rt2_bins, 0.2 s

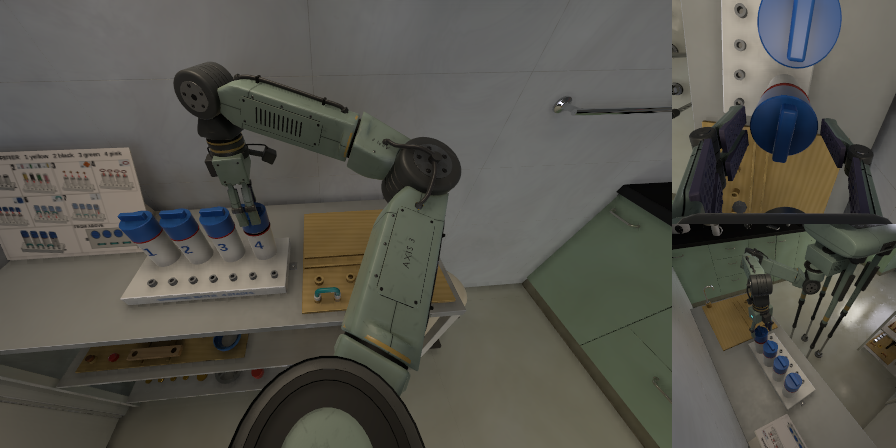R 656 161 201, 0 0 -100, 99 13 0, 73. Base. Head -5 45. Camera 237 -7 548, 71 -6 -71, -9 -100 0

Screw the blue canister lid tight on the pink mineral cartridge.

0 128 128 127 128 128 209 100 128 128 128 128 128
